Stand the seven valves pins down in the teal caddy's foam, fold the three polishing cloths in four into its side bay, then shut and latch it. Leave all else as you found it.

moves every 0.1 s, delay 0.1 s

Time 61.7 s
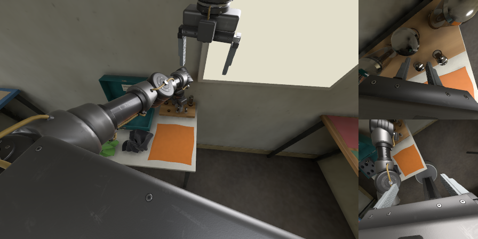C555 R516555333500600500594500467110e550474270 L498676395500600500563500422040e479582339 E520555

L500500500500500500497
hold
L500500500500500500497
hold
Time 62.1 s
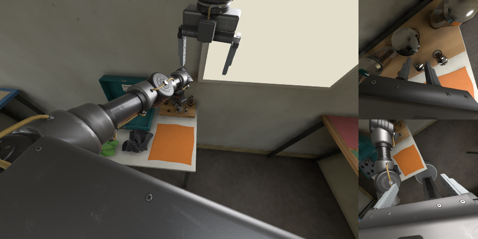C555 R516555333500600500594500467110e550474270 L498676395500600500563500422034e478582340 E520555

L500499500500500500497
hold
L500500500500500500497
hold
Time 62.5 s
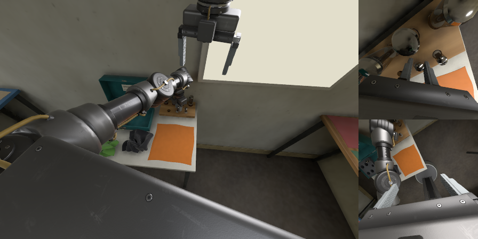C555 R516555333500600500594500467110e550474270 L498676395500600500563500422028e478582340 E520555

L500500499501500500497
hold
L500500500500500500497
hold
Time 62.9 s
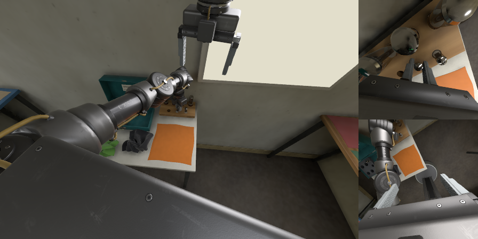C555 R516555333500600500594500467110e550474270 L498676395500600500563500422022e478582340 E520555

hold
hold
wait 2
L501498501
L502495502
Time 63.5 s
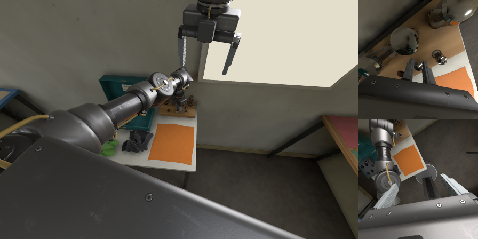C555 R516555333500600500594500467110e550474270 L498676395500600500563500422021e478582340 E520555

L504492503
L504491504
L505490504
L505490504
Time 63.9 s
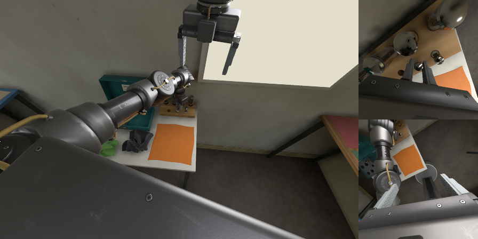C555 R516555333500600500594500467110e550474270 L499673396500600500563500422021e479581340 E520555

L504489503
L502490501
L499491499501498499500e490489509
L497490496502496499500e474485516
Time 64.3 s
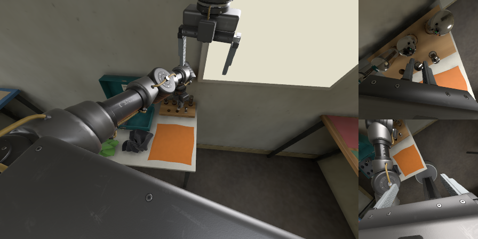C555 R516555333500600500594500467110e550474270 L501669397500600500563500422021e480578340 E520555

L497487494503494497500e449481526
L498483493504493495500e435484525
L496483492506491494500e433493518
L495484491507490493500
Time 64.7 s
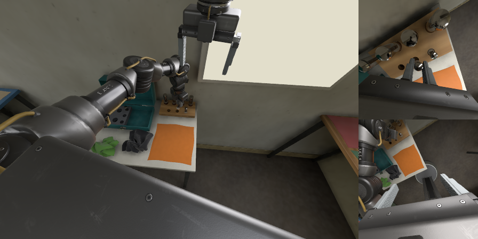C555 R516555333500600500594500467110e550474270 L500664395505600505569501428021e463572348 E520555

L494487489507489493500
L494489489507489493500
L491492489506489494500
L486495489505488496500
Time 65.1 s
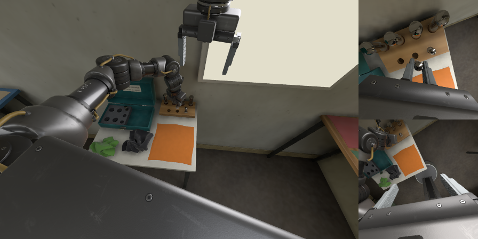C555 R516555333500600500594500467110e550474270 L497659391512598517579501439021e442572351 E520555

L480497489505487497500
L475497490506487497500
L469497490506487497500
L464497489506487497500
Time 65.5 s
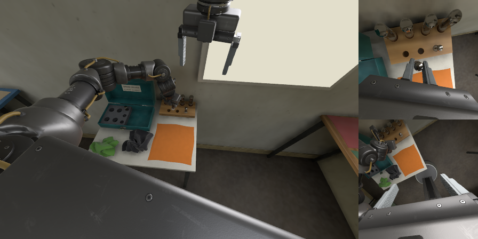C555 R516555333500600500594500467110e550474270 L489657387512596526589501454021e427574349 E520555

L460497490506487498500
L458498491505487498500
L457498492505488498500
L456499493504489498500e459496485
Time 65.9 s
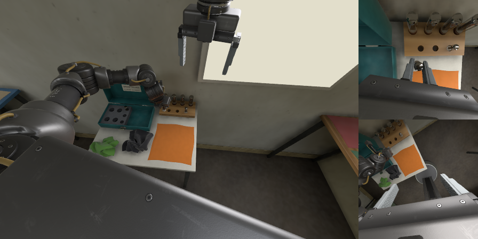C555 R516555333500600500594500467110e550474270 L474656384510593536596501471021e412575345 E520555

L457499494504491498500
L458499496503493498500
L457500497502494499500
L455500499501496500500
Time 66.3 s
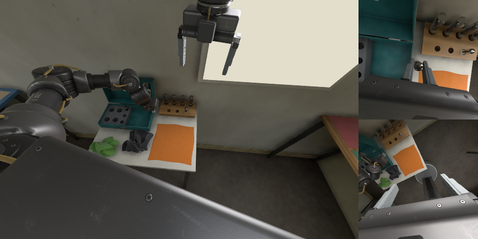C555 R516555333500600500594500467110e550474270 L457656381508591541598500482021e396574339 E520555

L451501500500496500500
L448502500500496500500
L447502501500497500500
L446502501500497500500e468486475
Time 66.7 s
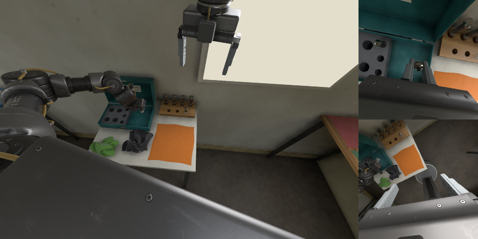C555 R516555333500600500594500467110e550474270 L437657381505591542599500488021e382572330 E520555

L450503501
L454503502500498500500
L462504502
L469504502
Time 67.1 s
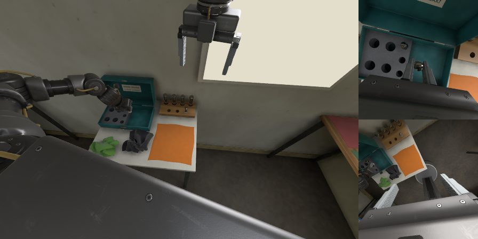C555 R516555333500600500594500467110e550474270 L418658382504591542600500491021e371567320 E520555

L478507501500499500500
L485509501
L489512501
L491514500
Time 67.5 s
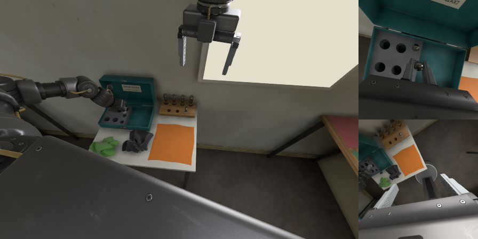C555 R516555333500600500594500467110e550474270 L410661382504591542600500492021e367566316 E520555

L493514500
L495512500
L497507500
hold
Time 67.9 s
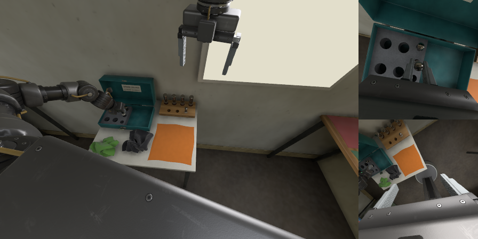C555 R516555333500600500594500467110e550474270 L407666382504591542600500492021e367568316 E520555

hold
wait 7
L500502500
L500505500
L501509500
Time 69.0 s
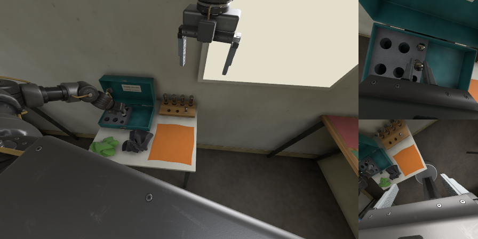C555 R516555333500600500594500467110e550474270 L407667382504591542600500492021e367569316 E520555

L500510500
L500511500
L500510499
L501510499
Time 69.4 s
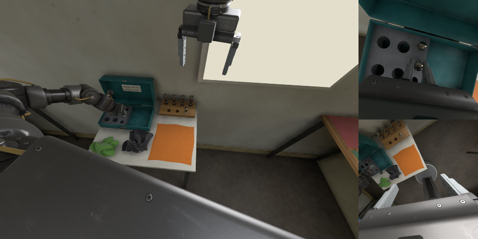C555 R516555333500600500594500467110e550474270 L407671382504591542600500492021e368570316 E520555

L500510499
L500508500
L500506500
hold
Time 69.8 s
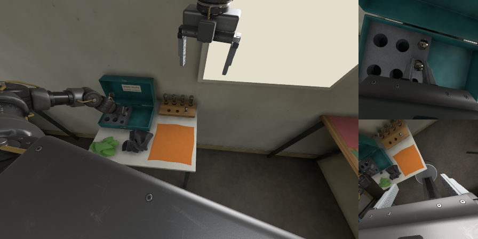C555 R516555333500600500594500467110e550474270 L407674382504591542600500492021e370573317 E520555

hold
hold
L501500500500500500519
hold
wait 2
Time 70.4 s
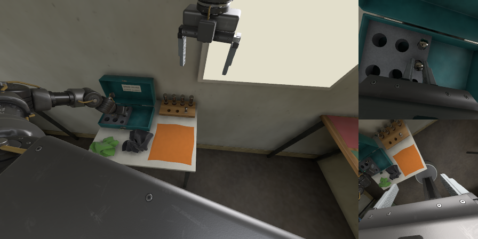C555 R516555333500600500594500467110e550474270 L407675382504591542600500492028e370573317 E520555

hold
hold
hold
hold
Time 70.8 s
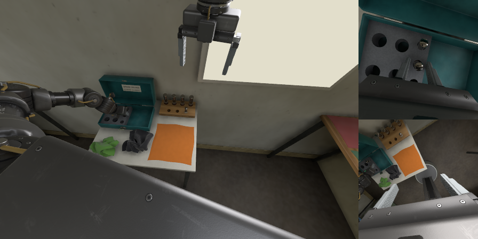C555 R516555333500600500594500467110e550474270 L407675382504591542600500492040e370573317 E520555

hold
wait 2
L500494497
L500488495
L499482494
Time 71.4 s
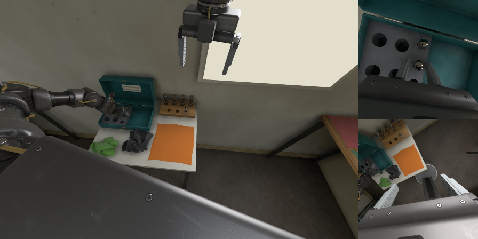C555 R516555333500600500594500467110e550474270 L407675382504591542600500492040e370573317 E520555

L499480494
L500481495
L501483496
L506487498
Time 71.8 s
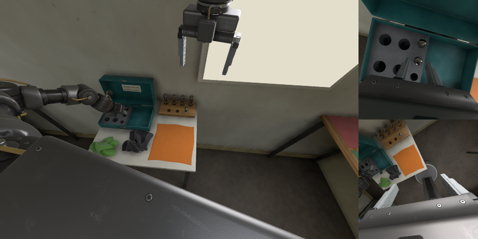C555 R516555333500600500594500467110e550474270 L407667380504591542600500492040e367569315 E520555

L513490500500501500500
L524491502
L533492502500502501500e514502517
L544492503
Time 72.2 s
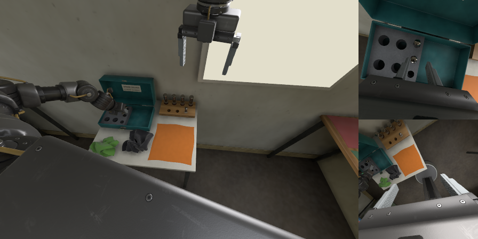C555 R516555333500600500594500467110e550474270 L411663380504591542600500491040e367568315 E520555

L551493503500502500500
L556494503500503500500
L559494503500503500500
L560495504500503500500
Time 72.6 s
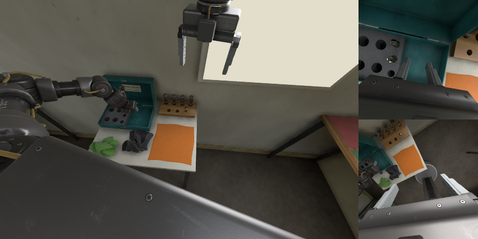C555 R516555333500600500594500467110e550474270 L430660381505591542599500488040e376571325 E520555

L559496504500503500500e544508530
L556497504
L553498504500502500500
L551499504500502500500
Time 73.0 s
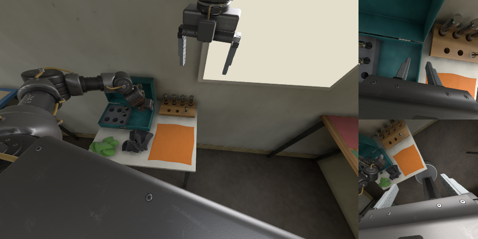C555 R516555333500600500594500467110e550474270 L453659383507591542599500484040e392574336 E520555

L549500503500503500500
L551501503500503500500e545505517
L552502503500503500500e547504515
L554503503500503500500e549506512
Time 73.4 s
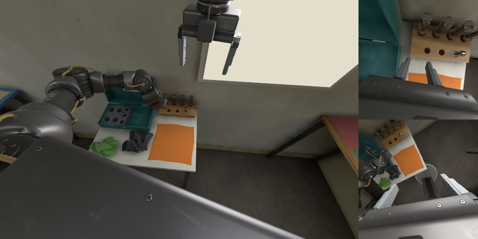C555 R516555333500600500594500467110e550474270 L473659384508591542598500481040e409577344 E520555

L553504502500503500500e549506509
L551505502
L548505503500502500500
L542505504500502500500
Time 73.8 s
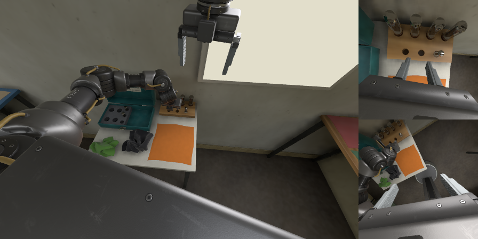C555 R516555333500600500594500467110e550474270 L493660386510591541597500477040e428579348 E520555

L535505504500502500500
L526506505
L518507505500501500500
L510508506
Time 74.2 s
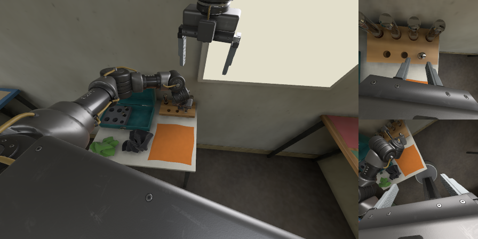C555 R516555333500600500594500467110e550474270 L508663387510591541597500475040e442582348 E520555

L505510507
L502514508
L502517507
L501518506
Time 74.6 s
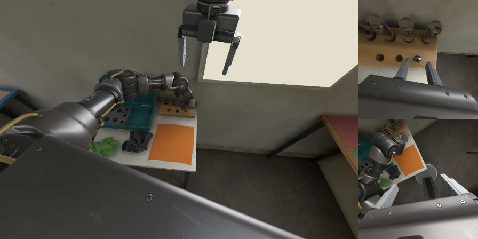C555 R516555333500600500594500467110e550474270 L511667390510591540597500474040e446583347 E520555

L501516506
L501514506
L501511504e504502498
hold
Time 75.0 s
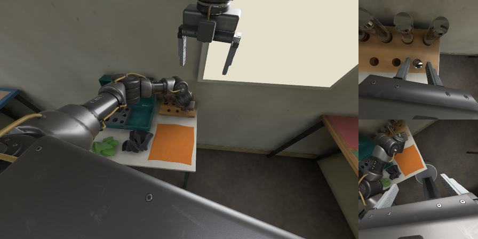C555 R516555333500600500594500467110e550474270 L511673393510591540597500474040e449587346 E520555

L500502501
hold
hold
hold
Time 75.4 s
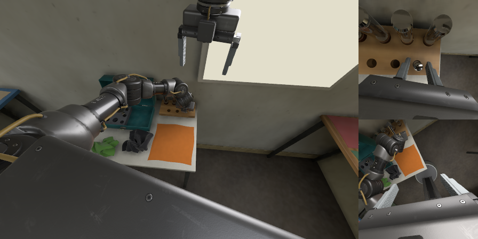C555 R516555333500600500594500467110e550474270 L511675393510591541597500474040e450587346 E520555

L500500500500500500497
hold
L500499499500500500497
L500499499
L500499500501500500497
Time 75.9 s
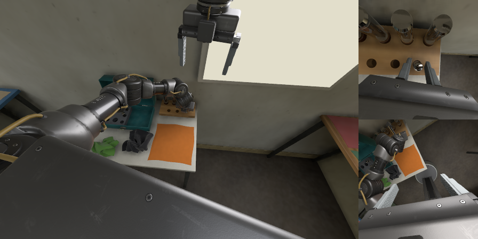C555 R516555333500600500594500467110e550474270 L511675393510591540597500474034e450587346 E520555

L500500500
L500500500500500500497
hold
L500500500500500500497
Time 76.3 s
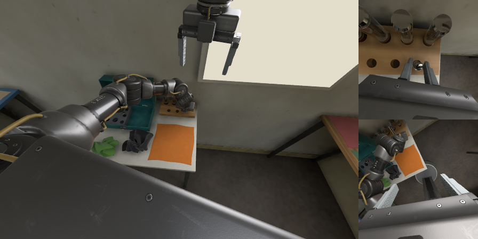C555 R516555333500600500594500467110e550474270 L511675393510591541597500474028e450587346 E520555

hold
L500500500500500500497
hold
L500499500500500500497
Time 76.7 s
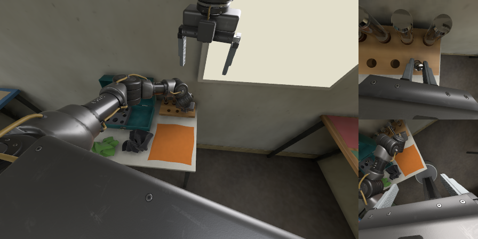C555 R516555333500600500594500467110e550474270 L511675393510591541597500474022e450587346 E520555

hold
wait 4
L500497500
L500493500
L500488500
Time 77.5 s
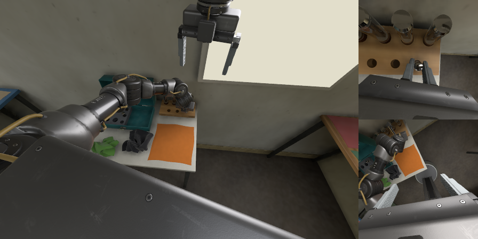C555 R516555333500600500594500467110e550474270 L511675393510591541597500474021e450587346 E520555

L500487499
L500486499
L500485499
L497483498
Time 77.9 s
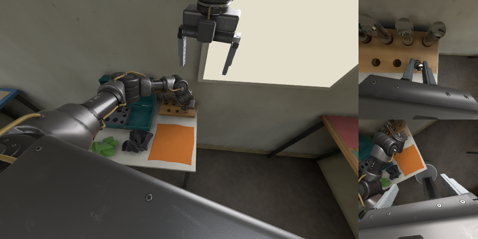C555 R516555333500600500594500467110e550474270 L511670393511591541597500474021e448585347 E520555

L494482494
L489482490
L484482486e479490504
L480484484e475490504
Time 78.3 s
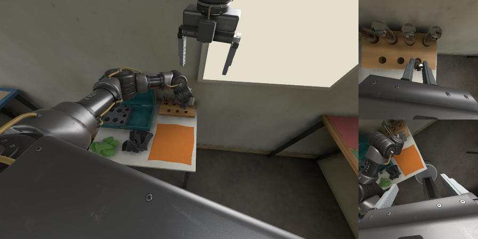C555 R516555333500600500594500467110e550474270 L509663391511591541597500474021e444582348 E520555

L477487483
L473492484
L469494485499499500500
L461497485499498500500
